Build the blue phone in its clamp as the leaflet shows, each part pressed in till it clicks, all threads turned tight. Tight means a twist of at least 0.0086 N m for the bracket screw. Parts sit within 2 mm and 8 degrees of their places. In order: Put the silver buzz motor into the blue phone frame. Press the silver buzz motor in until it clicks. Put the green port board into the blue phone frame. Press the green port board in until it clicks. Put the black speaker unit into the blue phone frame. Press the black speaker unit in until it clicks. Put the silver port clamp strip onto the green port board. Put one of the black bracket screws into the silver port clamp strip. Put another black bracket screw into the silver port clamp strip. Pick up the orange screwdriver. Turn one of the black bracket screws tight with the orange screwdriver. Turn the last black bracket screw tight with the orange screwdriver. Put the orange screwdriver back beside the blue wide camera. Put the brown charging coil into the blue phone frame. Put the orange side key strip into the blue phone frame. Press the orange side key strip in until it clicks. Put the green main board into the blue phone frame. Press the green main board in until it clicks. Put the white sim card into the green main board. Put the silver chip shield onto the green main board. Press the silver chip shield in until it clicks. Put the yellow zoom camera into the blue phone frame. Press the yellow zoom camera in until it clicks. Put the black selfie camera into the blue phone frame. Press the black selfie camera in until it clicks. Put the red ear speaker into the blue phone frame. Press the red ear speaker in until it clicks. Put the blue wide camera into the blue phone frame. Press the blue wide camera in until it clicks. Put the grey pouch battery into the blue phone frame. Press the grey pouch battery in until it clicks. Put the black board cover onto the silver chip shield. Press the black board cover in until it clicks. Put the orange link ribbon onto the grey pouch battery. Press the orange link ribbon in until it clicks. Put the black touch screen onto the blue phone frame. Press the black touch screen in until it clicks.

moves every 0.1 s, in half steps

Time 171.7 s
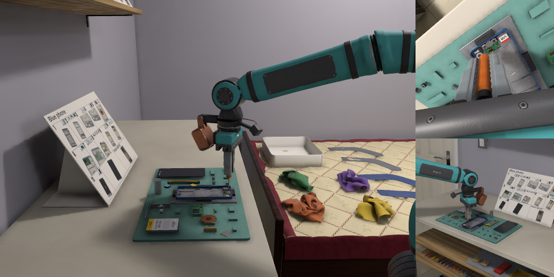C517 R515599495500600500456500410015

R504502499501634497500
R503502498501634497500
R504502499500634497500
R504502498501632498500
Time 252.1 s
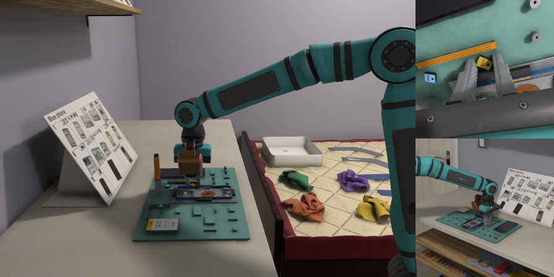C517 R488615509500600500600500495023

R502472498
R502466498
R502470500502502500500
R510480504502516500500
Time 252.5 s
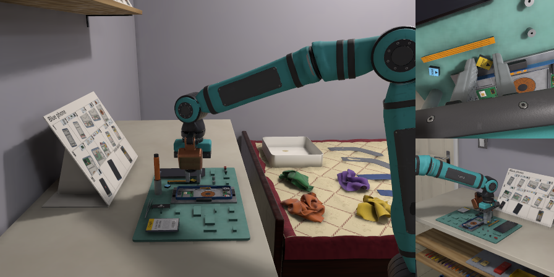C517 R488611509500600500600500495023

R518486507500536500500
R529492510500568500500
R534492510500592500500
R534494506500608500500
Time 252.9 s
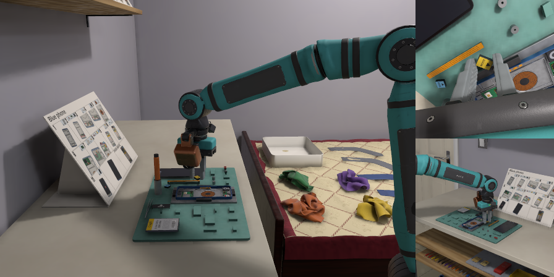C517 R492609511500600500592500462023

R530492500500612500500
R524494490500614500500
R517496482500614500500
R508498473500614500500
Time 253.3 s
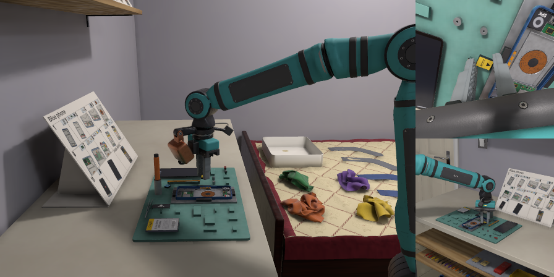C517 R496609510500600500547500412023

R501498469501614503500
R491498463499614502500
R481498463500614502500
R465500465500614500500
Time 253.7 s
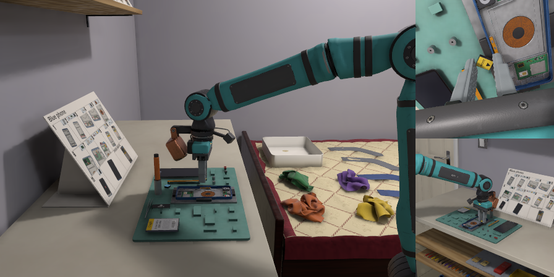C517 R495609504500600500480500402023

R452500467500612500500
R450500472500598500500
R458500477498578501500
R474500485498546501500
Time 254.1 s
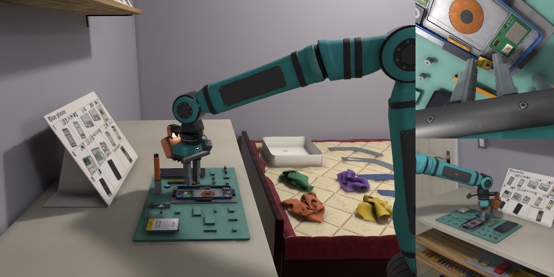C517 R487609500500600500431500428023

hold
R498498499500506500500
hold
hold
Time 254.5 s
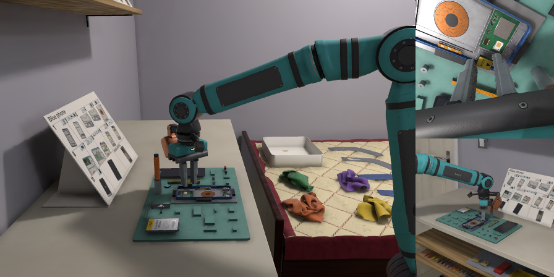C517 R485609499500600500421500439023

R501504498
R501508498
R501512498
R501510498
